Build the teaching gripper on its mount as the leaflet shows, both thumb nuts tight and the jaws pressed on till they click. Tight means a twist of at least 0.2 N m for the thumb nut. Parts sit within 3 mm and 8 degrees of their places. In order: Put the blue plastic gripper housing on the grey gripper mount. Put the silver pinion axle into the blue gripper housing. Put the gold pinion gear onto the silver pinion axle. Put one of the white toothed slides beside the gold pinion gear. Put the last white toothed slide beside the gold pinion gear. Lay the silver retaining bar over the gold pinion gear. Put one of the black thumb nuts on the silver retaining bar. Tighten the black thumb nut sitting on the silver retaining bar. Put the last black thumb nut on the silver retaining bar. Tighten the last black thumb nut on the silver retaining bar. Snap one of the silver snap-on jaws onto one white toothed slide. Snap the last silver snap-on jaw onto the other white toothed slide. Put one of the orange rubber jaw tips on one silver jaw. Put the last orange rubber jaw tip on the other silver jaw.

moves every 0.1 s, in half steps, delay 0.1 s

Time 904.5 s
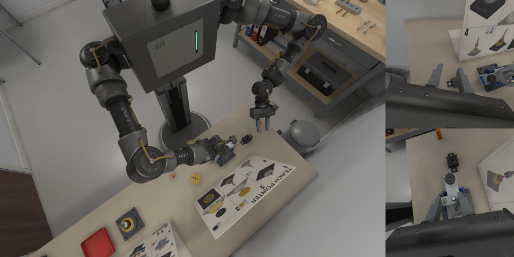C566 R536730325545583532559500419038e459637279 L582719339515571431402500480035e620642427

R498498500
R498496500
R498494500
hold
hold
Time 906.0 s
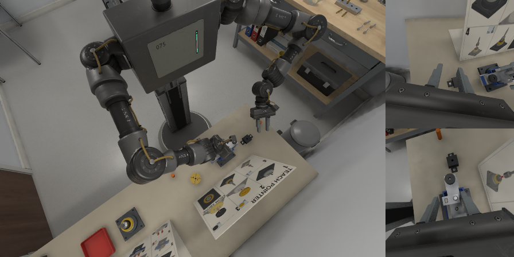C566 R536728324544584532559500419052e458636279 L583720340514571431402500479035e620642428

R468462476502508496500 L517544563506488500500
R447472458504512494500e427482468 L520554575506486502500
R427482444505514492500e399488464 L518556577506484502500
R415492435507516491500 L518554573506486502500
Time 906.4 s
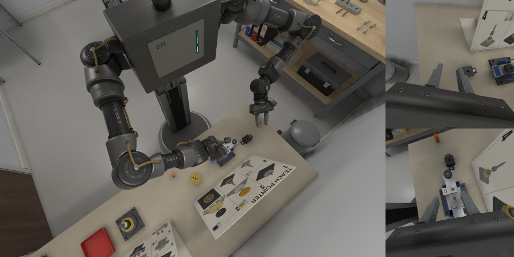C566 R528722319548582530554499416052e450631274 L586730353519574435404500471035e618645436

R410492431507518489500 L515544561504488502500
R408496431507520489500 L512534545502490502500
R410496433505518490500 L507524532502494500500
R412496433505518490500e378498502 L503512518
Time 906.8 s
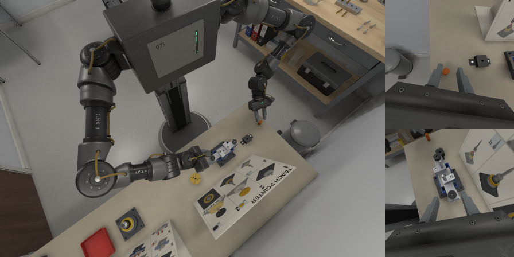C566 R510720305558577527543500410052e424631269 L589738364523576439407499464035e616649443

R419494434503518490500 L503504508
R429494443503516492500
R440498455504512494500
R457498467504508494500
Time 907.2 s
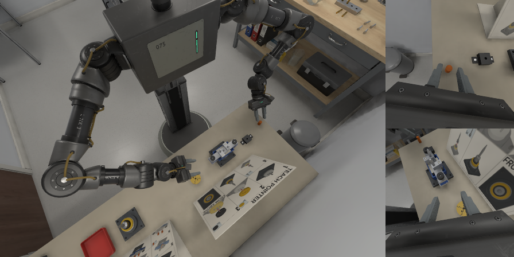C566 R494719293565572522532500405052e401631270 L589739366524576439407500463035e616650444

R472498476502506496500
R485500487
hold
hold
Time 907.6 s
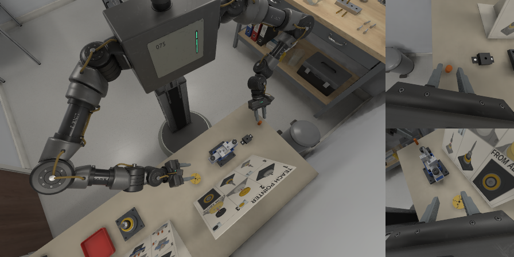C566 R489719288568571520529500404052e392631272 L589739366524576439407500463035e616650444

hold
L501510492
L505522486
L505528484500498502500
L505530488e498512476
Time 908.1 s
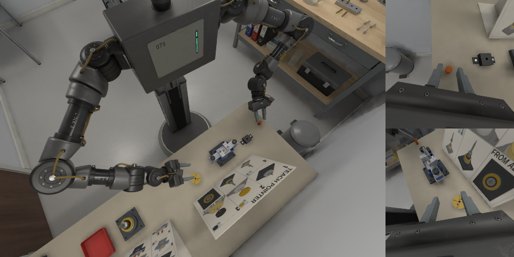C566 R489719289568571520529500404052e392631272 L590741365524576439407500463035e616651442

L503526492
L502520496
hold
hold
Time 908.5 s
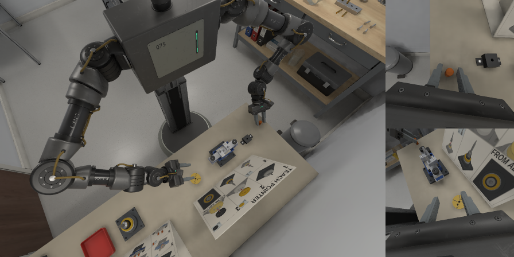C566 R489719288568571520529500404052e392631272 L591746363524576440407499462035e615653439

L500500500
L500500500500500500477
hold
hold
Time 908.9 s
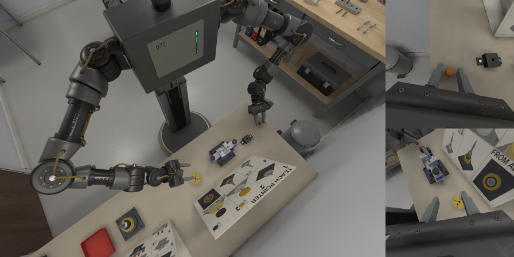C566 R489719288568571520529500404052e392631272 L591747363524576440407499462033e615654438

hold
hold
hold
hold
L500500500500500500496
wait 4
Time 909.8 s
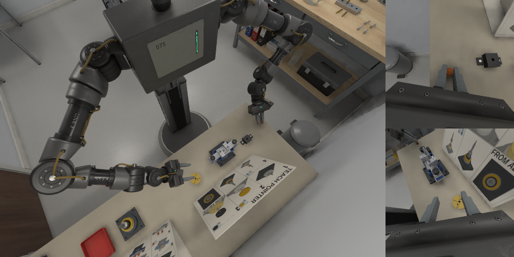C566 R489719288568571520529500404052e392631272 L591747363524576440407499462015e615654438

hold
L494486494500502500500
L485472487500504500500
L466460473500510500500
L446456456500516500500
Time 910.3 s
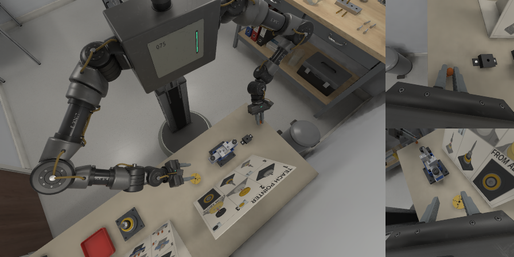C566 R489719288568571520529500404052e392631272 L589744362523576439407499464015e615653438

L429454443500520500500
L421452434500522500500e503498436
L416452430500524500500e500496422
L414452429500524500500e499490412
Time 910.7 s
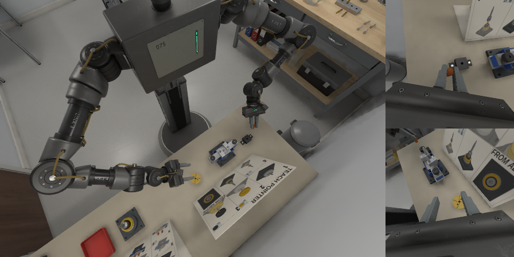C566 R489719289568571520529500404052e392631272 L577735351516576437403500475015e616652430

L414452431500524500500e496484404
L416452432500524500500
L414450433500524500500
L417454434502522500500
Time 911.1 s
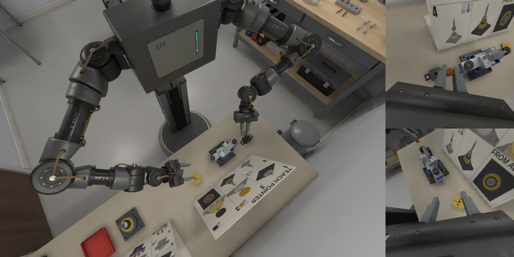C566 R489719289568571520529500404052e392631272 L557724335504575435400500494015e615650412

L425460442502520500500
L436464447502518500500e470458396
L444474456500516500500e471466418
L455484465500514500500
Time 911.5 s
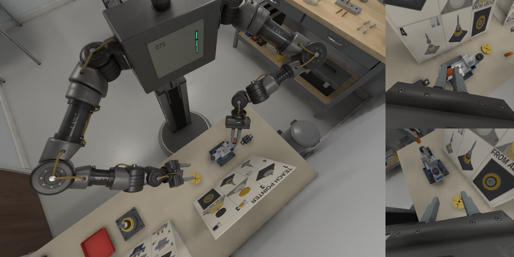C566 R489719288568571520529500404052e392631272 L543716324495576435400500508015e610643389

L468494476500510500500
L479500484500506500500
L491502493
hold
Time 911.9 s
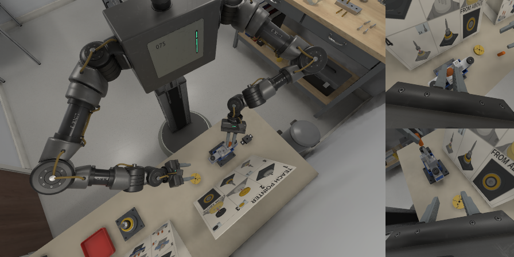C566 R489719288568571520529500404052e392631272 L537715319491576435401500514015e606640380

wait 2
L498504500
L498510500502500502500
L500510500
L500508500
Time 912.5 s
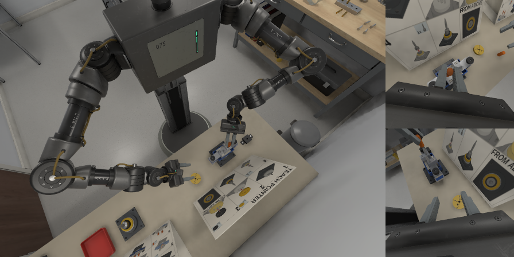C566 R489719288568571520529500404052e392631272 L536716319491576436401500514015e605641380

L500508500
L500508500
L500508500
L500510502
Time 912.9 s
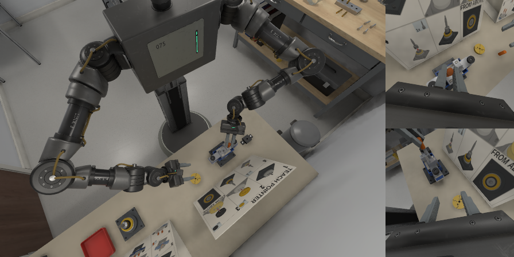C566 R489719288568571520529500404052e392631272 L537718319490576436401499514015e605642380

L498510502
L496510504
L496512504
L498512502
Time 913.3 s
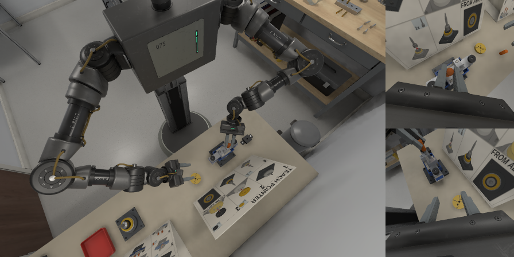C566 R489719288568571520529500404052e392631272 L536720319490576436401499514016e605644381

L498510500
L498512502
L498512502
L500510500
